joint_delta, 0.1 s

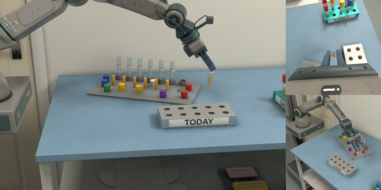R joints -14 54 -29 61 35 35 -16, 850 -6 1008, 58 -2 -81, -6 -100 -1, 19. Torso joints 531. Base. Camera 501 -1449 1492, 7 92 -38, 100 -8 -1

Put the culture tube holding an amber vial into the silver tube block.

R557535502428500529503497 B500500500
